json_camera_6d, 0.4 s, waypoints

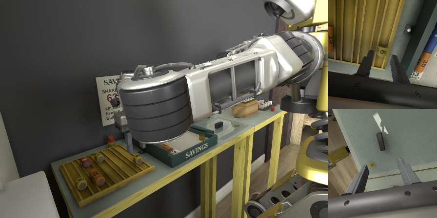R 284 -24 863, 6 97 25, -65 -15 74, 61. L -88 119 579, 1 95 32, 77 -21 61, 36. Base. Camera 1125, -5 -97 -25
{"right": {"position": [0.284, -0.024, 0.863], "rotation": [-0.756, 0.204, -0.622, -0.652, -0.153, 0.743], "gripper": 0.061}, "left": {"position": [-0.088, 0.119, 0.579], "rotation": [-0.644, -0.238, 0.727, 0.765, -0.210, 0.608], "gripper": 0.036}, "base": [0.000, 0.000, 0.000]}

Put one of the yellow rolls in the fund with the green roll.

{"right": {"position": [0.284, -0.024, 0.863], "rotation": [-0.756, 0.204, -0.622, -0.652, -0.153, 0.743], "gripper": 0.061}, "left": {"position": [-0.087, 0.138, 0.584], "rotation": [-0.644, -0.226, 0.731, 0.765, -0.208, 0.609], "gripper": 0.036}, "base": [0.000, 0.000, 0.000]}
